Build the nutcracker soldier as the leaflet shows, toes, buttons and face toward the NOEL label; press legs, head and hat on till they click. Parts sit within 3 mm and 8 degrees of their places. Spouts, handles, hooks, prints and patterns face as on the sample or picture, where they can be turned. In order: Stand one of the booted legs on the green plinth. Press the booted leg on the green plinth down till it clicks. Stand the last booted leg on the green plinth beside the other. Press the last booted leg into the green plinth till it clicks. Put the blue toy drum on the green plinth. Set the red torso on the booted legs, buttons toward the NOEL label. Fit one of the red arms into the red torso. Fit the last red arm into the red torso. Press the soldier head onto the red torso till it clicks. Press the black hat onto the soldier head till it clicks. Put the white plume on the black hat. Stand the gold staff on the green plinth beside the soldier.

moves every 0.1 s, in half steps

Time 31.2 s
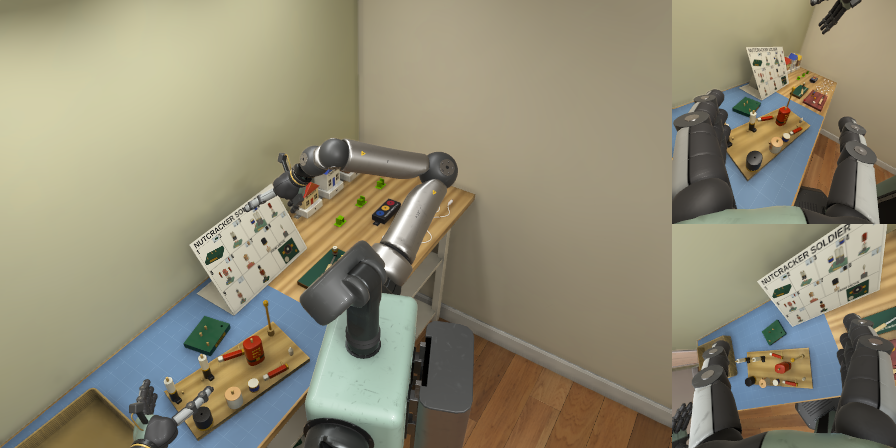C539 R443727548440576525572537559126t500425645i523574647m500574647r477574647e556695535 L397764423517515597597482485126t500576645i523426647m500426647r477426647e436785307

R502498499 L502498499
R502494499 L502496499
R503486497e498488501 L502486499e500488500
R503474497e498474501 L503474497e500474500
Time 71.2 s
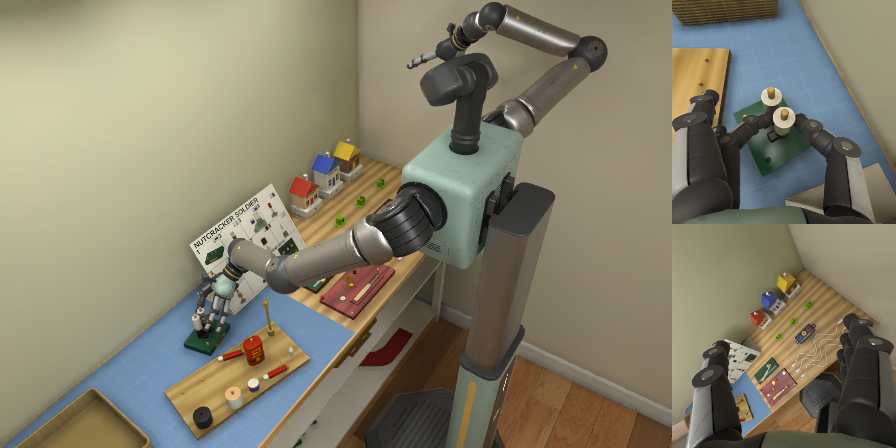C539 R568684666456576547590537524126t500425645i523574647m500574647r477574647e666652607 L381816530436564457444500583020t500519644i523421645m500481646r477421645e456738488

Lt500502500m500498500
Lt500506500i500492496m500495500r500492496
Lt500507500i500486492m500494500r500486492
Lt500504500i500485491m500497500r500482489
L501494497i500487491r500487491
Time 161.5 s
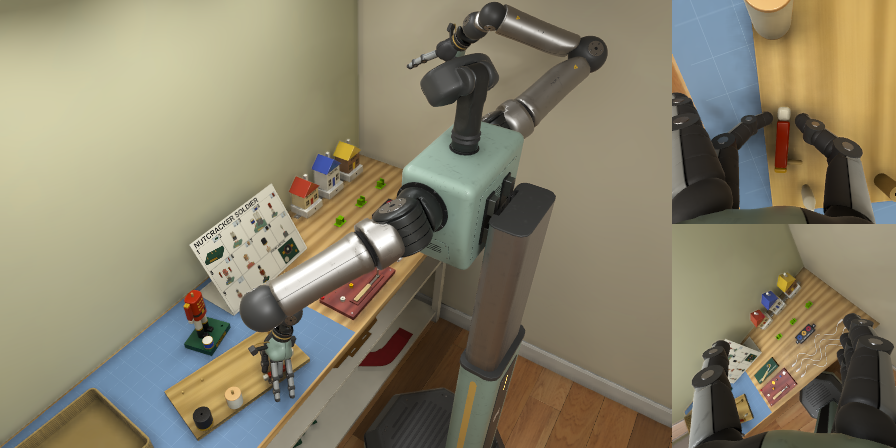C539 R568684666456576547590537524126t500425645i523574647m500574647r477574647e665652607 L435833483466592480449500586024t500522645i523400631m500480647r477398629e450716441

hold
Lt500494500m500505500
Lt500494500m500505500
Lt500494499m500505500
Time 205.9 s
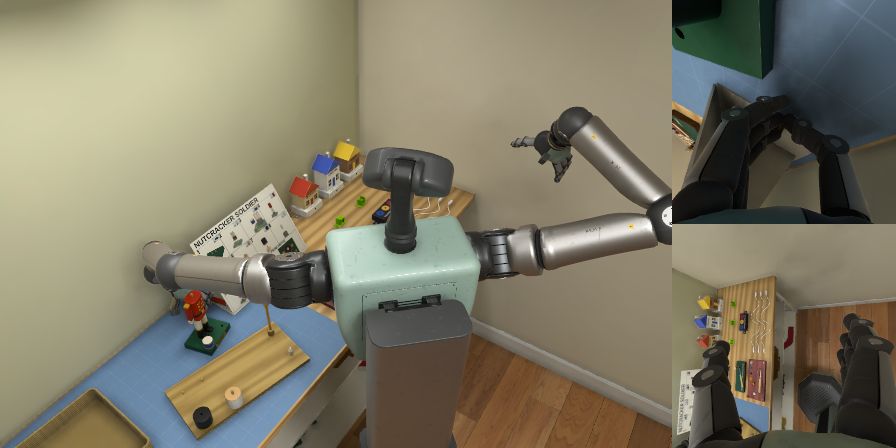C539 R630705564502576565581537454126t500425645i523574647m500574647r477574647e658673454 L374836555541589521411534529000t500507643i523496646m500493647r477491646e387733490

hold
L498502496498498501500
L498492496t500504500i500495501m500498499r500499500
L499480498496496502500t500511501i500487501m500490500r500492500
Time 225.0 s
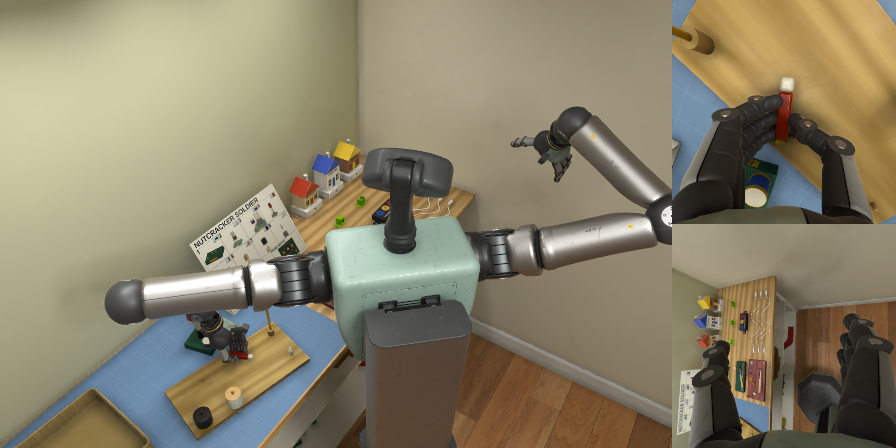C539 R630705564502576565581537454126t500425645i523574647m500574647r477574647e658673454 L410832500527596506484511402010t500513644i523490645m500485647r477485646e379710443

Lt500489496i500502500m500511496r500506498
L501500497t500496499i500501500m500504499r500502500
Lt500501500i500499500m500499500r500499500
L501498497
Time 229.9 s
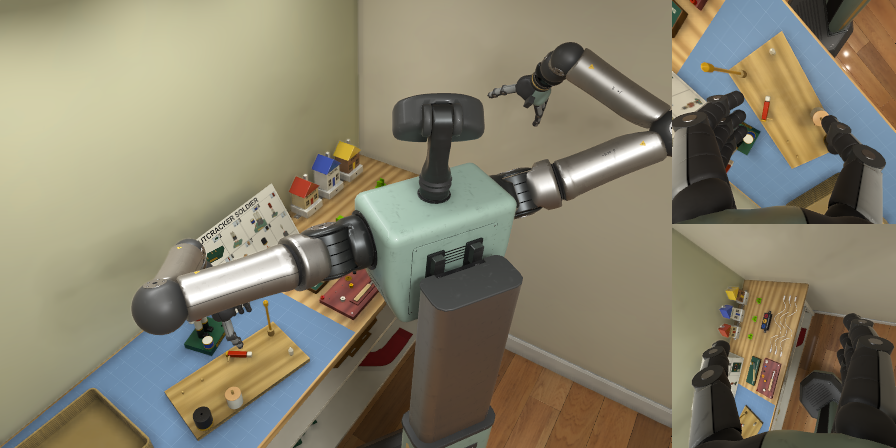C539 R620683601486576563589537475126t500425645i523574647m500574647r477574647e673652501 L422782485524596512508510401089t500555645i523447647m500447647r477447647e412679411

B523449576
B524448579
B524448578
B523449577
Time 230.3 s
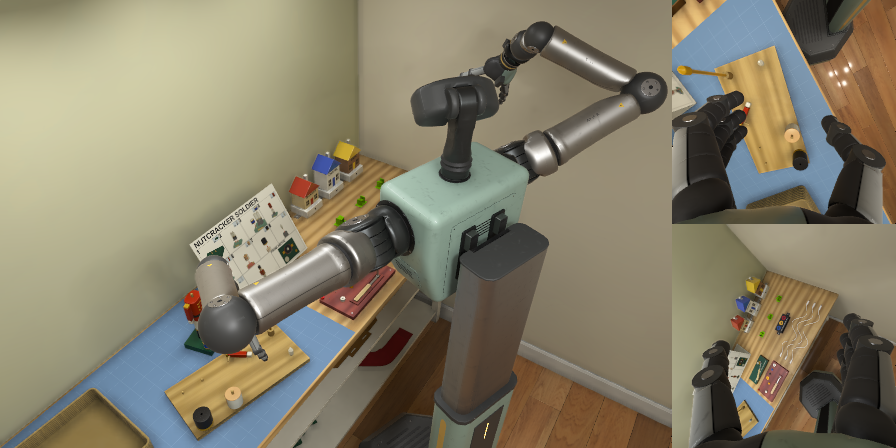C539 R599683636470576558593537499126t500425645i523574647m500574647r477574647e677652548 L438782473520596518534510406089t500555645i523447647m500447647r477447647e444679400

B522452572
B520455566
B518459560
B514466551
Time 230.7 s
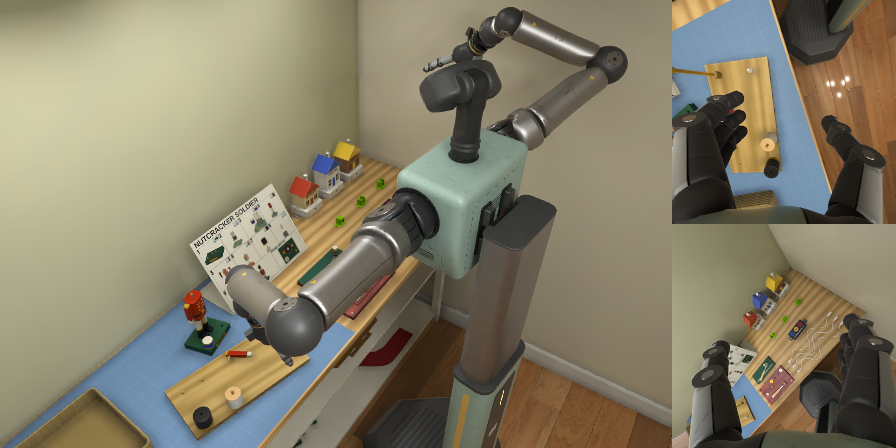C539 R578684660460576550591537517126t500425645i523574647m500574647r477574647e671652589 L451782468517596521551510415089t500555645i523447647m500447647r477447647e473679397

B511473541
B508479531
B506486520
B502494509
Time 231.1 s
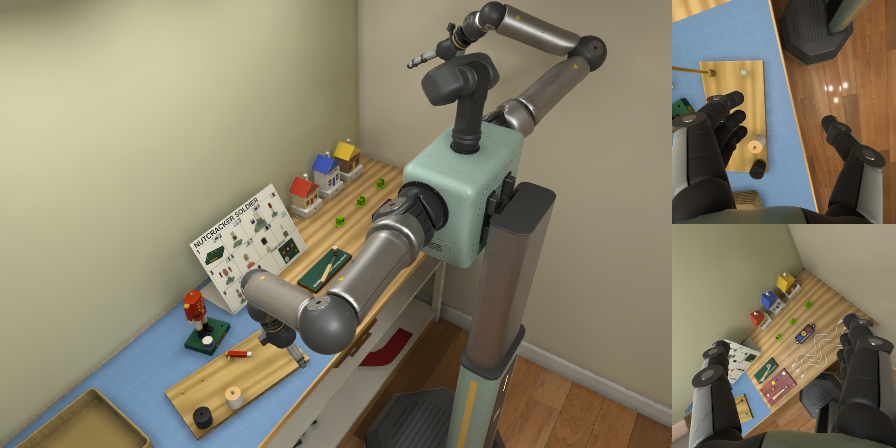C539 R568684667456576547590537524126t500425645i523574647m500574647r477574647e665652608 L457782466515596523558510419089t500555645i523447647m500447647r477447647e487679397

hold
hold
hold
hold
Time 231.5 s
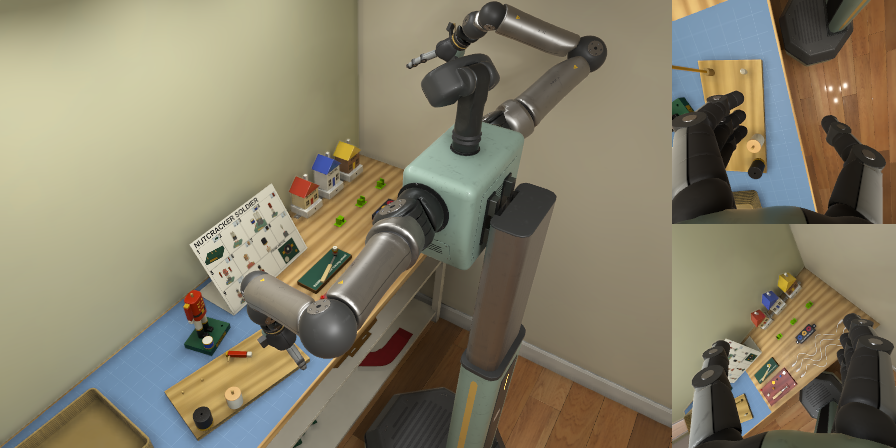C539 R567683666456576547590537525126t500425645i523574647m500574647r477574647e665652608 L457783465515596523558510419089t500555645i523447647m500447647r477447647e487679397

hold
hold
hold
hold
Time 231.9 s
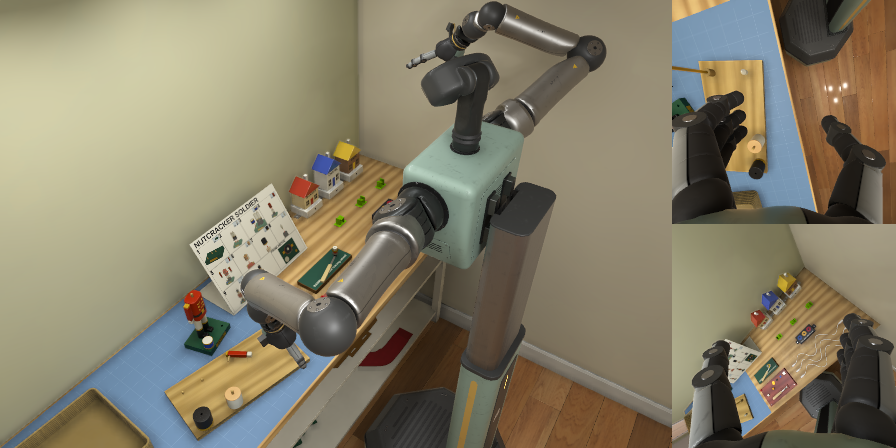C539 R568684667456576547590537524126t500425645i523574647m500574647r477574647e665652609 L457782466515596523558510419089t500555645i523447647m500447647r477447647e487679397

hold
hold
hold
L500500500501504502500
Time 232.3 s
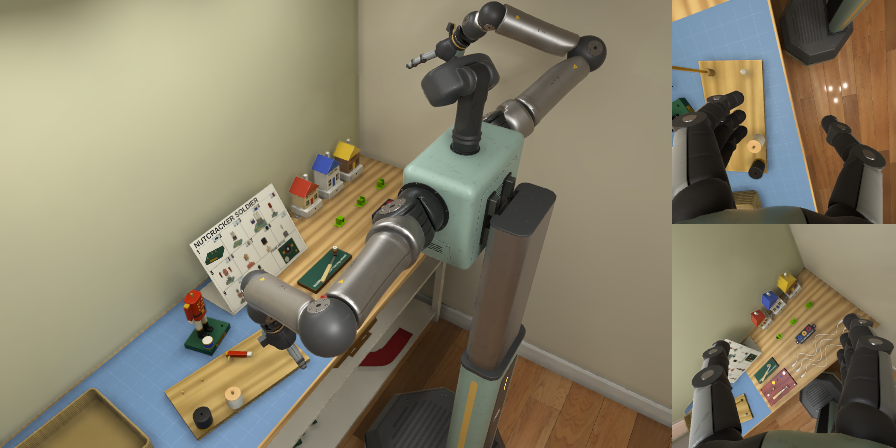C539 R568683667456576547590537525126t500425645i523574647m500574647r477574647e665652609 L457782465515596523558510419089t500555645i523447647m500447647r477447647e487679397

L500502500500512504500
L498502501499518507500
L499504503499522509500
L497506503499528509500
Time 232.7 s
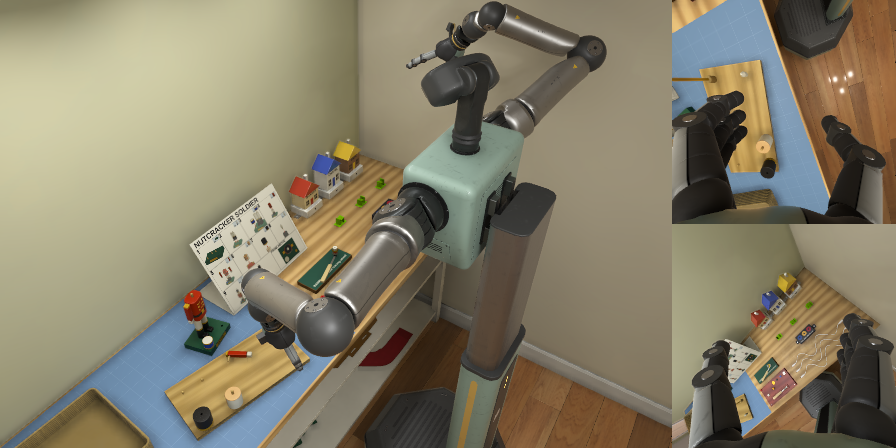C539 R568683667456576547590537525126t500425645i523574647m500574647r477574647e665652609 L457783466513597521545513411089t500555645i523447647m500447647r477447647e486679397

L494506502498534512500
L493506503499538513500
L493506505499544513500
L492506506498550516500e486516508
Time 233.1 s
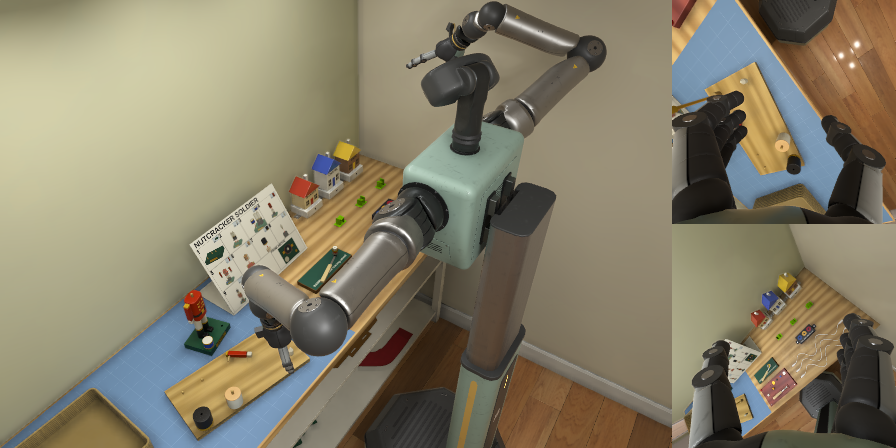C539 R568683667456576547590537525126t500425645i523574647m500574647r477574647e665652609 L455785467510598517519515403089t500555645i523447647m500447647r477447647e483681399

L490508506496554517500e486518504
L488508507495558519500
L488508507495564519500
L487506510494568518500
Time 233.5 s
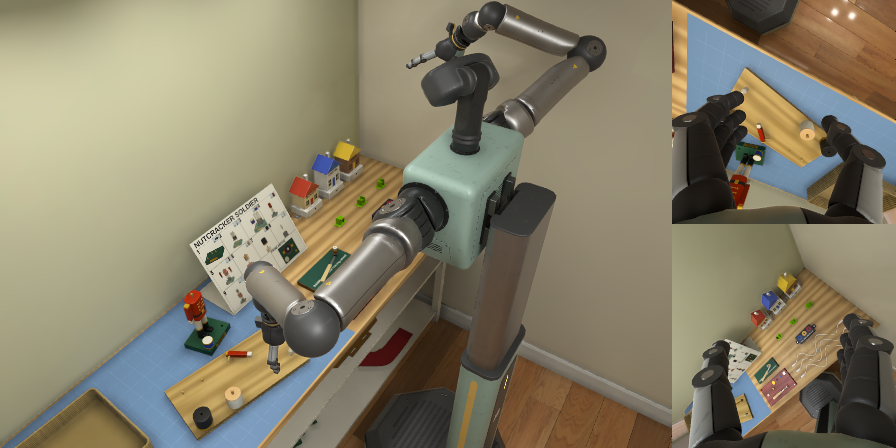C539 R568683667456576547590537525126t500425645i523574647m500574647r477574647e665652609 L451787469501599511467510406089t500555645i523447647m500447647r477447647e480684401

L485506511492570518500
L483504511491574519500
L483502511489576520500
L482502514486578519500
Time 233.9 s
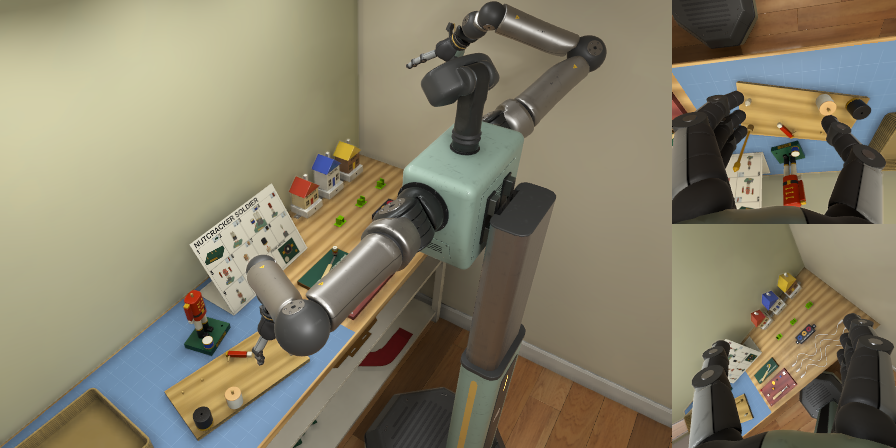C539 R567683667456576547590537525126t500425645i523574647m500574647r477574647e665652609 L447788471492600505422496438090t500555645i523447647m500447647r477447647e476687403

L481502517484580520500
L481500517484580518500
L482498518484580518500
L480496519482578518500
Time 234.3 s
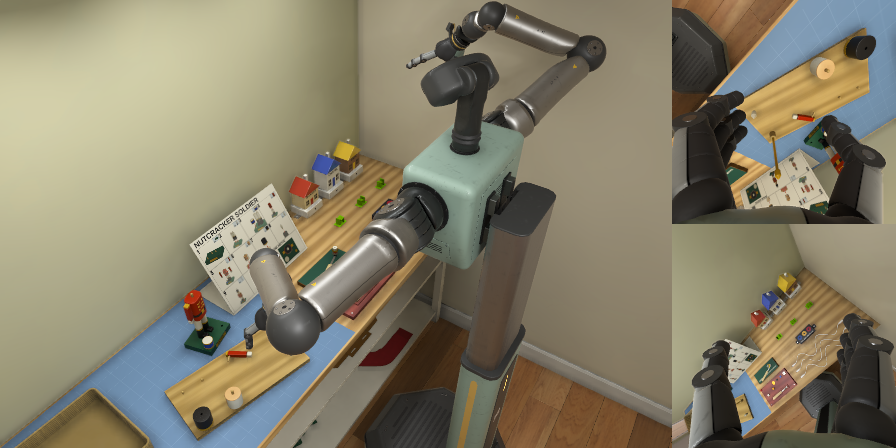C539 R567684667456576547590537525126t500425645i523574647m500574647r477574647e665652609 L442788475481598501403482487090t500555645i523447647m500447647r477447647e471691407

L481494521479578517500
L481492521476576516500
L481490523476574516500
L481490523476570516500
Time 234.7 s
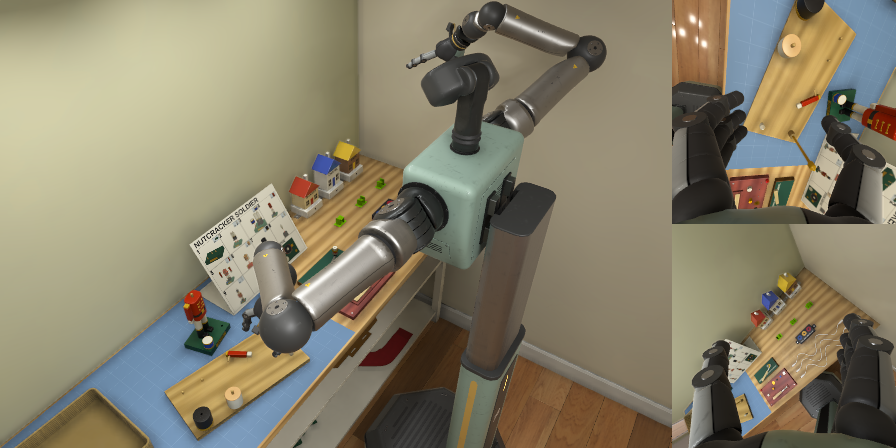C539 R568683667456576547590537525126t500425645i523574647m500574647r477574647e665652609 L437786480467594499419472551090t500555645i523447647m500447647r477447647e467695411

L483490522476566516500
L485490521476564514500e483508516
L485488521476560514500
L485486521478556514500
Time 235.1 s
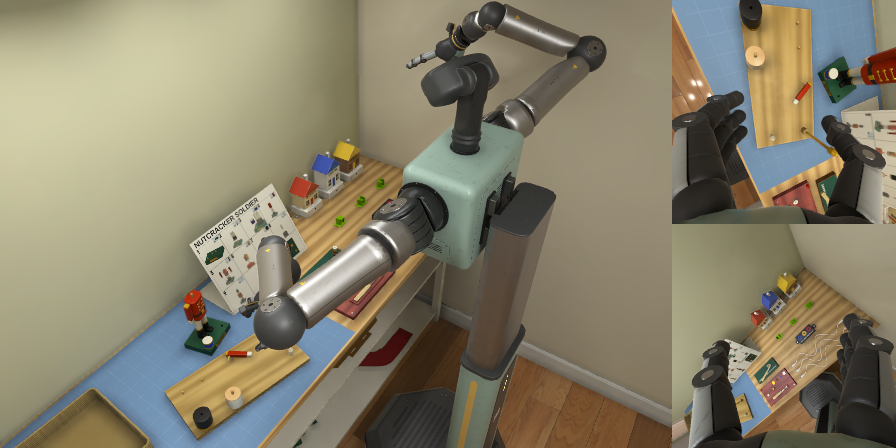C539 R568683667456576547590537525126t500425645i523574647m500574647r477574647e665652609 L433784486457590500455478586090t500555645i523447647m500447647r477447647e463697415

L489488520478550514500
L489488520479546513500
L491490519481540512500
L494490516482536510500
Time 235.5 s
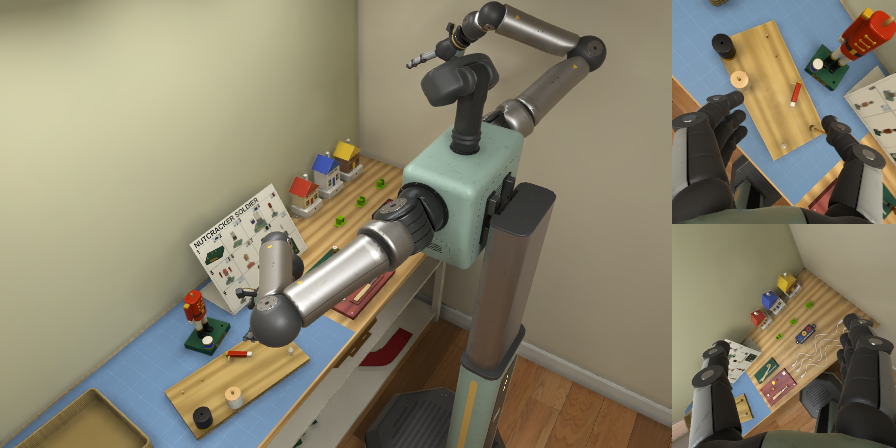C539 R568683667456576547590537525126t500425645i523574647m500574647r477574647e665652609 L430782490449586502487490599090t500555645i523447647m500447647r477447647e461699418

L495492513484530509500
L496492510486524508500
L499494507490520506500
L498494505493514505500
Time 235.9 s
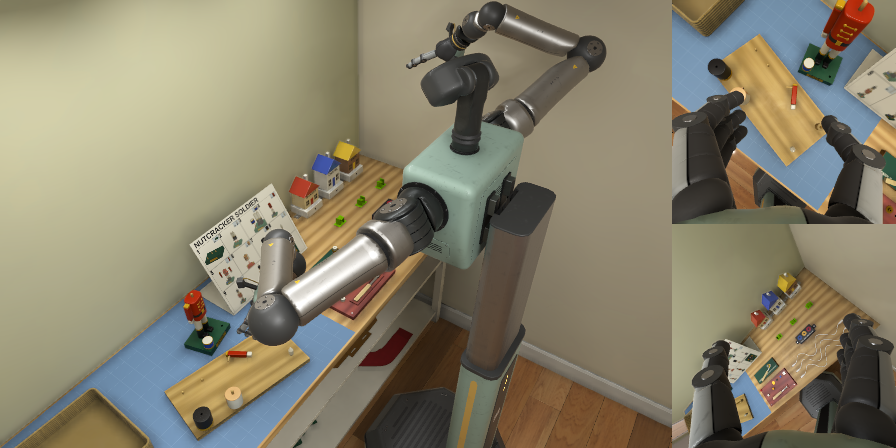C539 R568684667456576547590537525126t500425645i523574647m500574647r477574647e665652609 L429780493445583504505499600090t500555645i523447647m500447647r477447647e460700420

L499496503
L500498500498502501500
hold
L502498499
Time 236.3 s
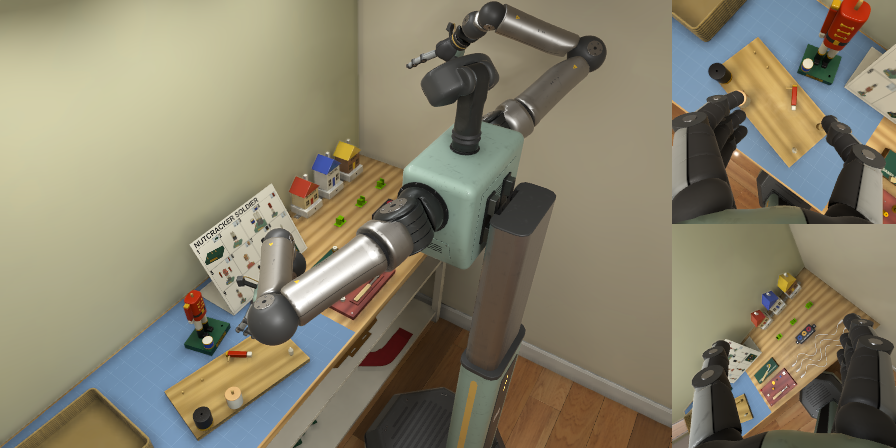C539 R568683667456576547590537525126t500425645i523574647m500574647r477574647e665652609 L429780493444583504507500600090t500555645i523447647m500447647r477447647e459700420

hold
hold
Lt500502500i500494500m500498500r500494500
Lt500509502i500479498m500491501r500482498
Lt500514501i500469494m500484500r500470494
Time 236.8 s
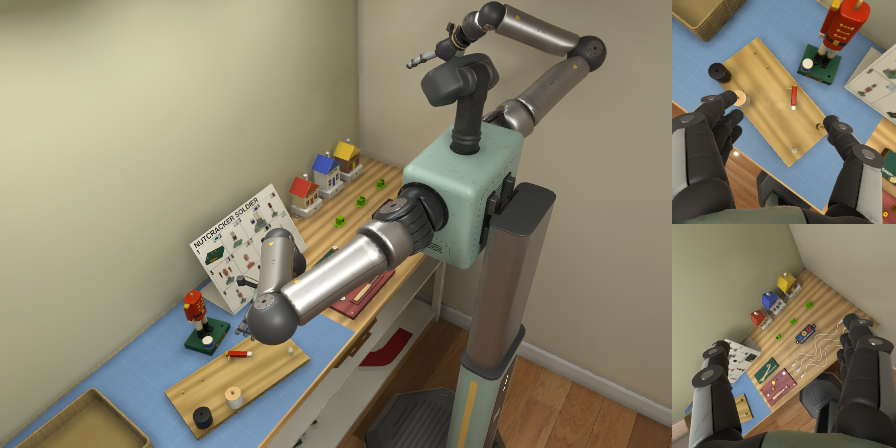C539 R568683667456576547590537525126t500425645i523574647m500574647r477574647e665652609 L429780493444583504507500600095t500557646i523440647m500444647r477440647e459700420

Lt500517500i500463486m500483500r500460485
Lt500511499i500474488m500488499r500472487
Lt500508499i500484490r500484490
Lt500505499i500492495r500492493
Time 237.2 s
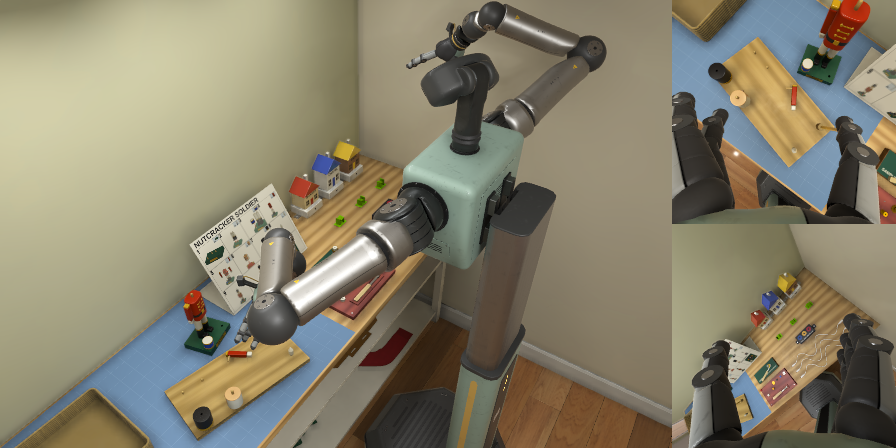C539 R568683667456576547590537525126t500425645i523574647m500574647r477574647e665652609 L429780493444583503507500600126t500573646i523402633m500426647r477402633e459700420

Li500494495
L501500497t500500499m500501500
L498510501t500495500m500504500
L495526504t500492500m500508500
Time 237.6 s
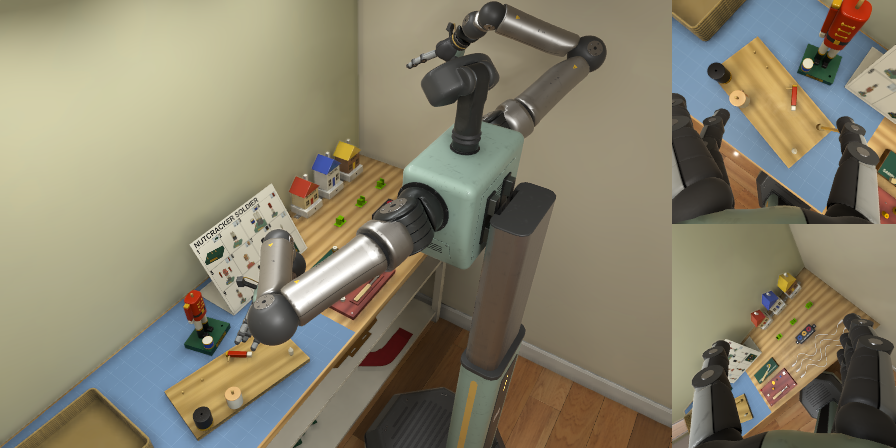C539 R568683667456576547590537525126t500425645i523574647m500574647r477574647e665652609 L428781493444583503507500600126t500573645i523398629m500428647r477398629e459701420

L489546509t500490500m500510500
L482564514t500489500m500510500
L478578515501502502500t500491500m500510500
L476588516t500493500m500510500
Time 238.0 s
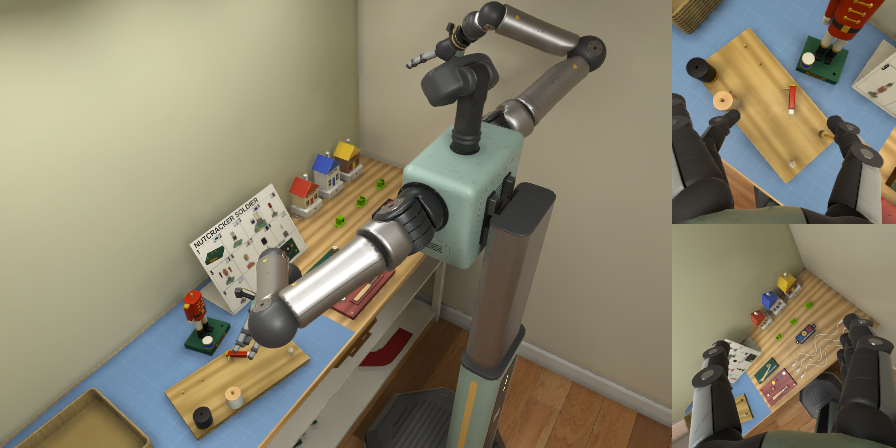C539 R568684667456576547590537525126t500425645i523574647m500574647r477574647e665652609 L424797497444583503507501600100t500561646i523397629m500442647r477398629e459706423

L477590518t500494500m500511500
L477590518t500494499m500511499
L479582517t500493499m500511499e491532525
L482568514t500493500m500511500
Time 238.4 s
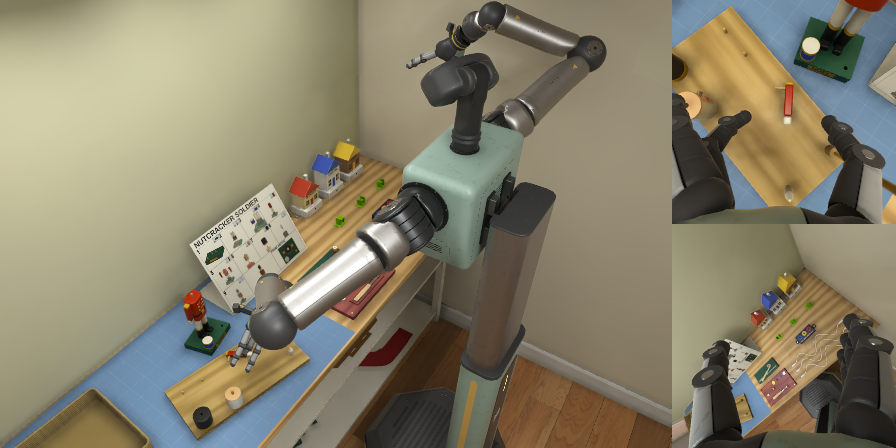C539 R568683667456576547590537525126t500425645i523574647m500574647r477574647e665652609 L420814500444583503507501600083t500555645i523397629m500454646r477398629e457714428

L486548512503502501500t500492500m500511501
L494534507t500491500m500511500
L496514502t500491500m500512500
L500504500t500491500m500512500
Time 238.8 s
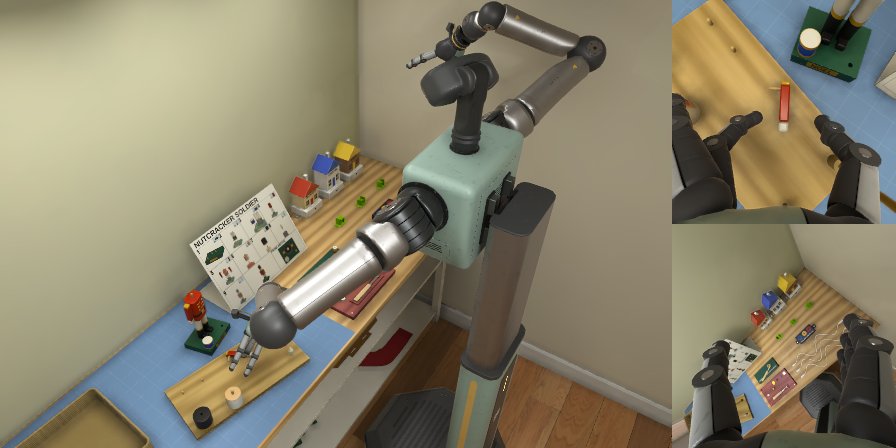C539 R568683667456576547590537525126t500425645i523574647m500574647r477574647e665652608 L417822502444583504508500600058t500545645i523397629m500469647r477398629e457718431

Lt500491500m500512500
Lt500491500m500505500
Lt500490500m500505500
Lt500489500
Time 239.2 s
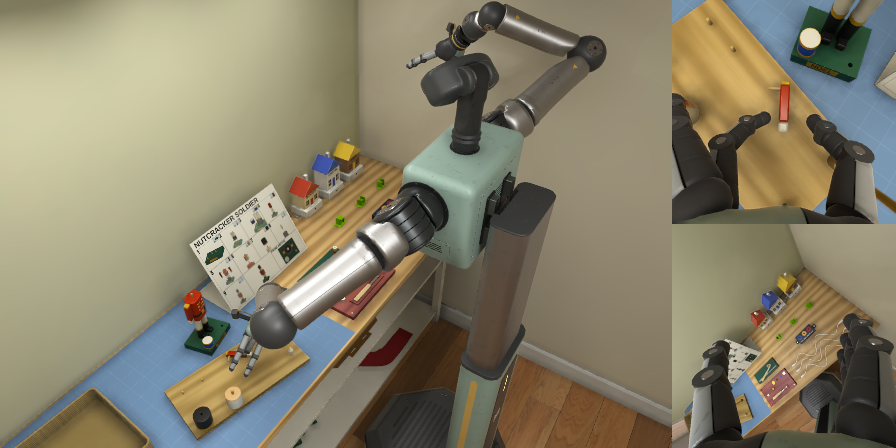C539 R568684667456576547590537525126t500425645i523574647m500574647r477574647e665652609 L417822502444583504508500600039t500535645i523397629m500477647r477398629e457718431

Lt500488500
Lt500498499m500504499
Lt500494498i500503503m500511497r500502502
Lt500497500i500500501m500499500r500499500
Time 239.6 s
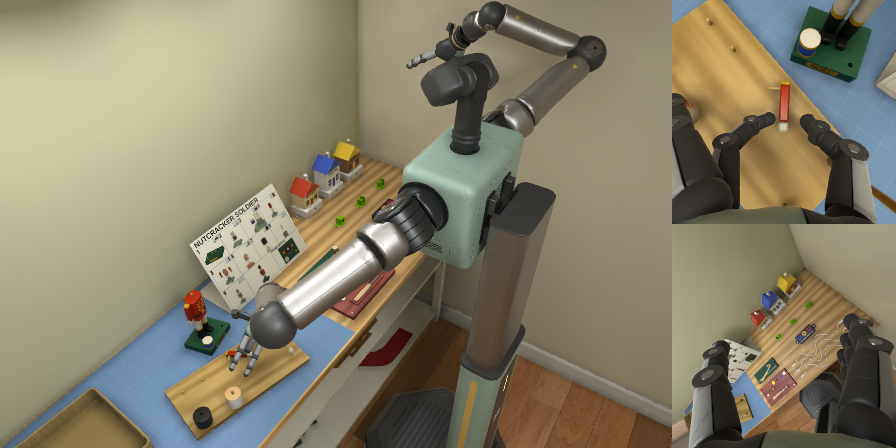C539 R568683667456576547590537525126t500425645i523574647m500574647r477574647e665652609 L417822502444583504508500600025t500527644i523398630m500484645r477398630e457718431

Lt500495500
Lt500499500m500495501
Lt500496499i500501500m500507498r500503502
Lt500498500i500498498m500499500r500501500
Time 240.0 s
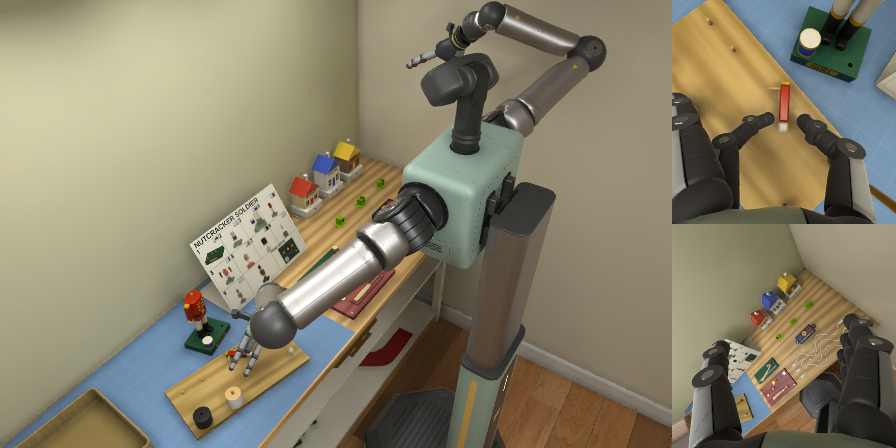C539 R568683667456576547590537525126t500425645i523574647m500574647r477574647e665652609 L417822502444583504508500600023t500524644i523400632m500483645r477399630e457718431

hold
hold
Lr500499500
Lr500500501
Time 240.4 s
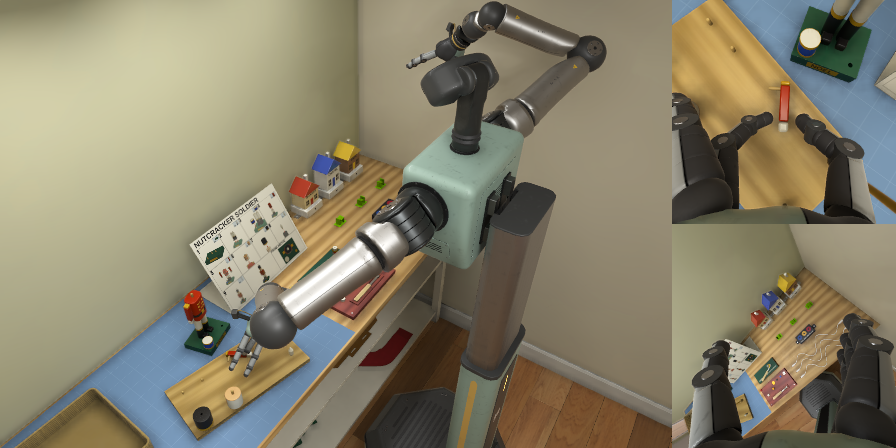C539 R568683667456576547590537525126t500425645i523574647m500574647r477574647e665652609 L417822502444583504508500600025t500523645i523399631m500479646r477397629e457718431

Lr500500501
hold
hold
L504514500500498500500r500499499
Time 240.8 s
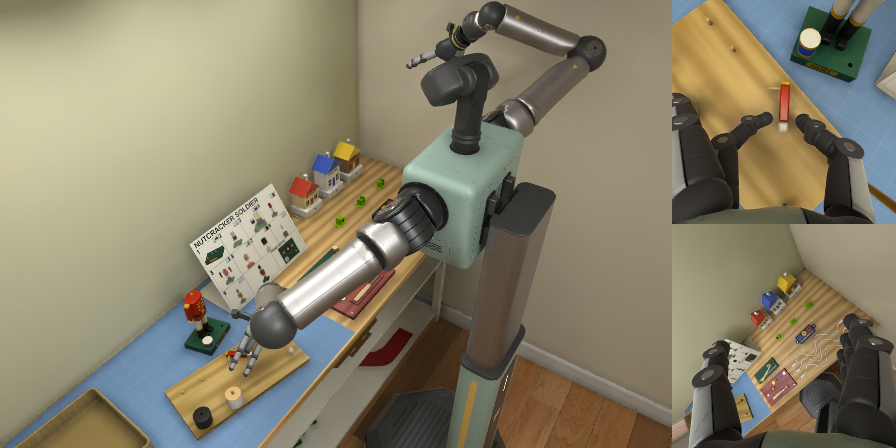C539 R568683667456576547590537525126t500425645i523574647m500574647r477574647e665652609 L417822502444583504507500600026t500523645i523399631m500479646r477399631e457718431

L507530501
L506540500499498498500
L504540500499498498500r500498498
L504534500
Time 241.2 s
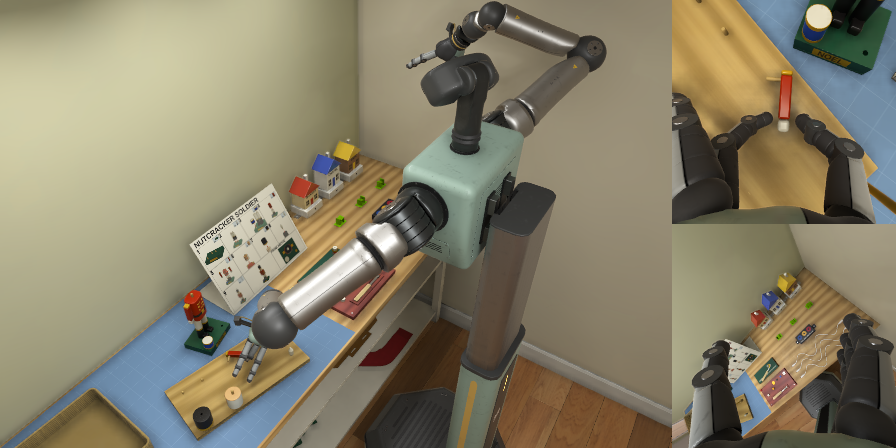C539 R568683667456576547590537525126t500425645i523574647m500574647r477574647e665652609 L418831503445584503506500600026t500523645i523399631m500479646r477399631e457722434

L504524498
L501512497
hold
L502500499
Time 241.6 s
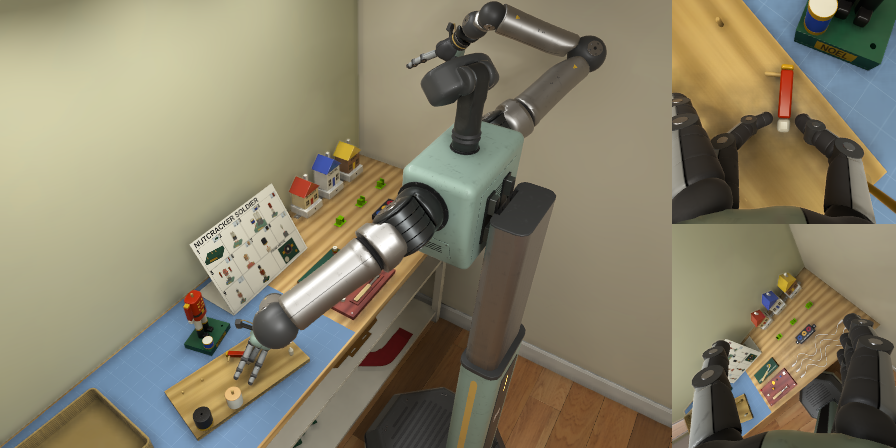C539 R568683667456576547590537525126t500425645i523574647m500574647r477574647e665652609 L418833503445583503506500600025t500522645i523399631m500479646r477399631e457724436

Lt500499500i500498498m500501500r500498498
Lt500496500m500504500
hold
Lt500496500i500498498m500504500
Lt500496500m500504500
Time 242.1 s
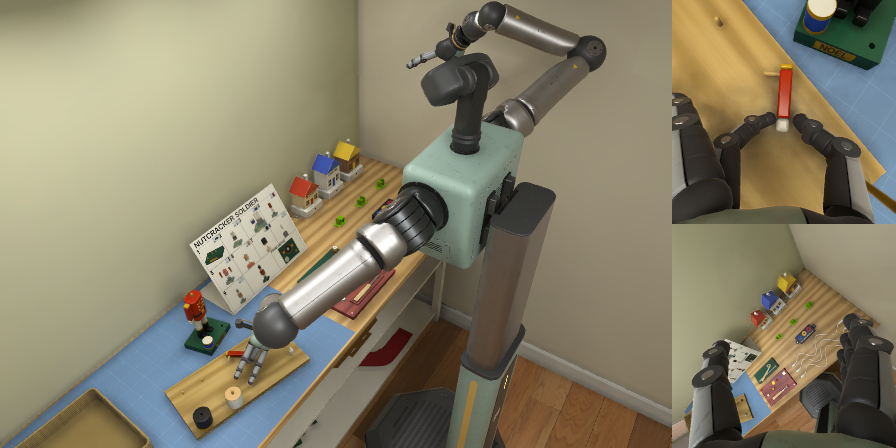C539 R568684667456576547590537524126t500425645i523574647m500574647r477574647e665652609 L418833503445584503506500600018t500519645i523400631m500483646r477400631e457724436

Lt500496500m500504500
Lt500496500m500504500
Lt500496500m500504500
Lt500498499m500503499
Lt500492497i500500499m500513495r500500499
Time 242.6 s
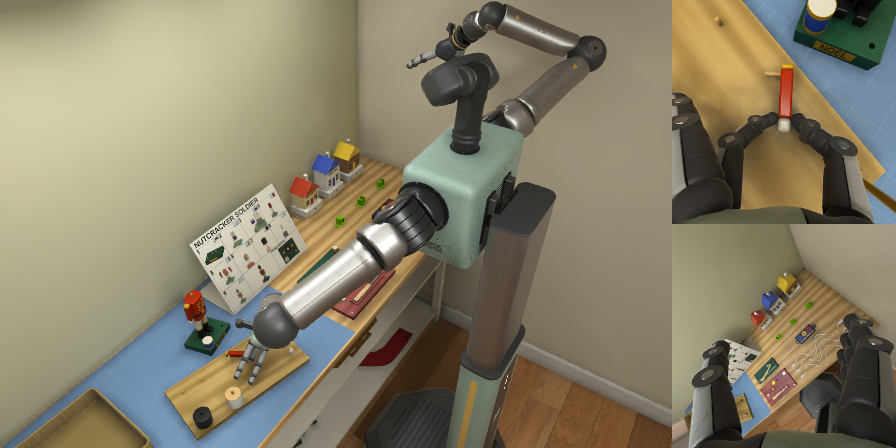C539 R568684667456576547590537525126t500425645i523574647m500574647r477574647e665652609 L418833503445584503506500600013t500517645i523400631m500486647r477400631e457724436

Lt500486494i500503503m500521490r500503503
Li500506505r500506505
Lt500485493i500506505m500521489r500506505
Lt500487495i500506505m500519491r500506505
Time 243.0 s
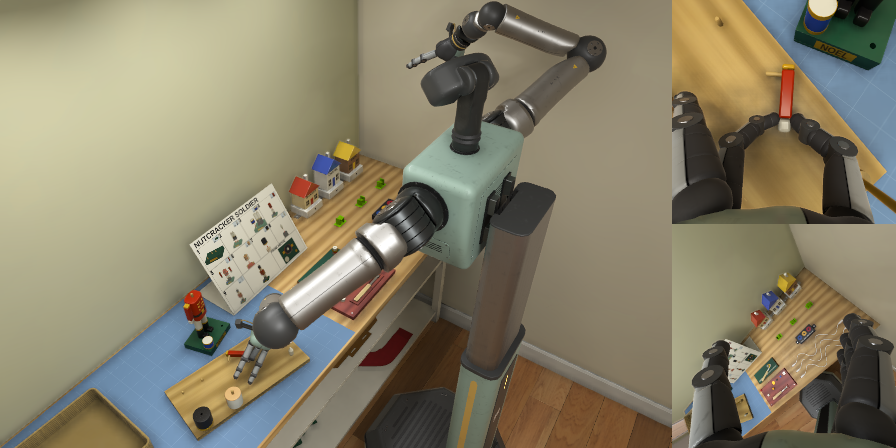C539 R568684667456576547590537525126t500425645i523574647m500574647r477574647e665652609 L418833503445584503506500600010t500516644i523405636m500488646r477405636e457724436

Lt500489496i500505504m500516493r500506504
hold
Lt500487495i500502501m500519491
L500498500t500485493m500522488
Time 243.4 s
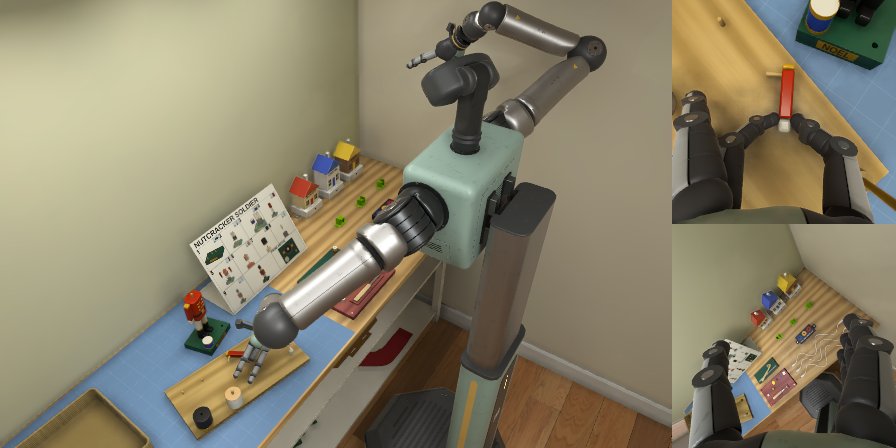C539 R568683667456576547590537525126t500425645i523574647m500574647r477574647e665652609 L418833502445584502506501600010t500516644i523411640m500488646r477409639e457724436

L501486502i500502501
L500470504t500484493i500504502m500523488
L497452508503504501500t500487495i500504502m500520491
L495436513500508500500t500492497i500505503m500512495r500498499
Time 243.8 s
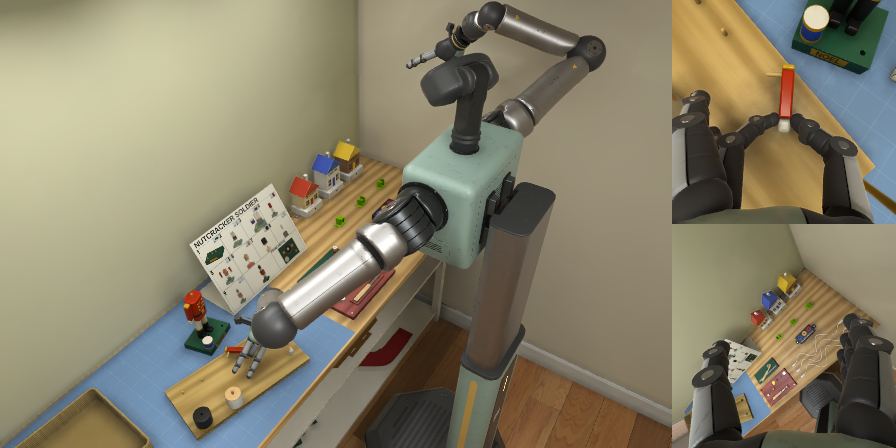C539 R567684667456576547590537525126t500425645i523574647m500574647r477574647e665652609 L418827503445583503507500600009t500515644i523415642m500488646r477415642e457721434

L492422523500512500500t500493498i500505502m500510496r500497498
L488416529500514500500m500512495
L485420541500516500500t500493498m500511496
L479428554500518500500i500503501
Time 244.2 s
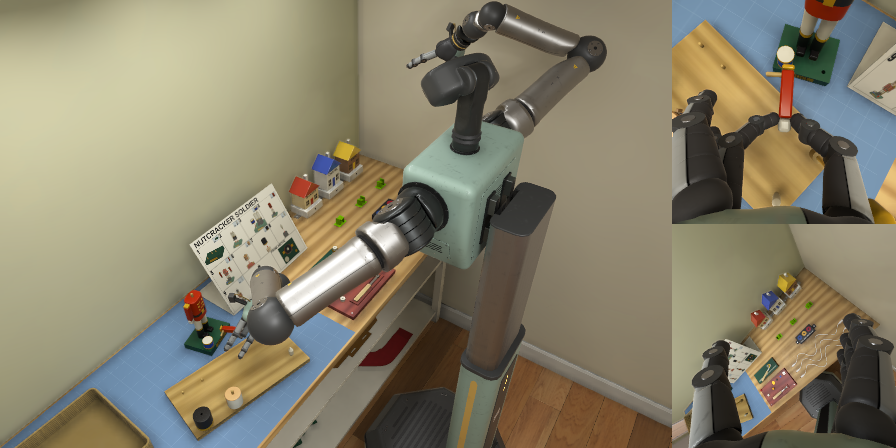C539 R568683667456576547590537525126t500425645i523574647m500574647r477574647e665652608 L415810510445583509517501598011t500516645i523420644m500488646r477415642e455715432

L476446566499520498500
L471462571499520498500
L473474565500516500500
L479480554500514500500
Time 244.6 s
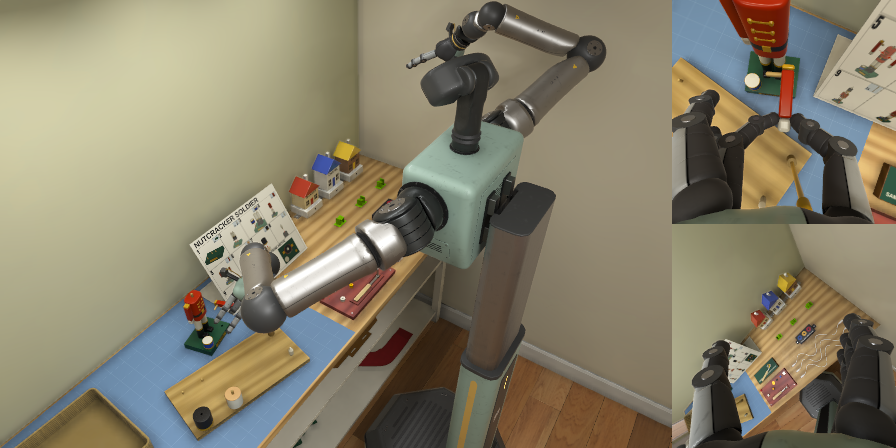C539 R567684667456576547590537524126t500425645i523574647m500574647r477574647e665652609 L409801525448584516531501595011t500516645i523422645m500487646r477415642e451714440

L488486540500510500500
L492490523501506502500
L498496510
hold
